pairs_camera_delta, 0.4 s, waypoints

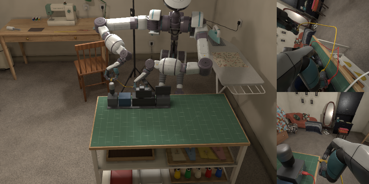R -232 -97 2172, -5 98 18, -99 -6 8, 0, tips 25 43 133, 27 70 136, 9 56 79. L 25 2 2176, 15 99 2, 98 -15 -13, 11, tips 25 -37 133, 26 -81 135, 9 -55 84. Base. Camera 1319, -1 -81 -58

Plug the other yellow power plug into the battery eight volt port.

R: position x=+34 y=+41 z=+11 rotation rx=-0.1 ry=-1.0 rz=-0.8 thumb thumb_x=+1 thumb_y=+11 thumb_z=-5 index index_x=+2 index_y=-11 index_z=-6 middle middle_x=+0 middle_y=+0 middle_z=+0 | L: position x=+63 y=-54 z=+14 rotation rx=+0.0 ry=+0.4 rz=+0.3 grip=-1 thumb thumb_x=-1 thumb_y=+0 thumb_z=+0 index index_x=+0 index_y=+1 index_z=+0 middle middle_x=-1 middle_y=+0 middle_z=+8 | base forward=+0 left=+0 turn_left=+0.0
